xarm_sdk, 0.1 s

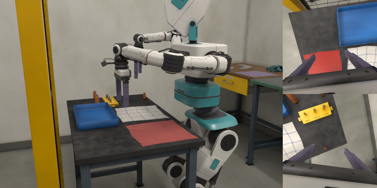R 231 -502 994, -1 -14 -99, -50 -86 13, 128. L 499 73 961, 0 0 -100, 0 -100 0, 128. Base. Camera 812 1323 1313, -31 -92 -24, -95 32 -1
right.set_servo_cartesian([231.2, -502.4, 994.0, 172.8, -3.6, -29.7])
right.set_gripper_position(850)
left.set_servo_cartesian([499.5, 73.3, 961.2, 179.9, 0.0, 0.0])
left.set_gripper_position(850)
base.move(0.0, 0.0, 0.0)

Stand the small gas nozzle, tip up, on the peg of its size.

right.set_servo_cartesian([215.2, -501.3, 973.1, 174.4, -2.7, -32.3])
left.set_servo_cartesian([499.7, 73.3, 961.0, 180.0, 0.0, 0.0])
base.move(0.1, 0.0, 0.0)
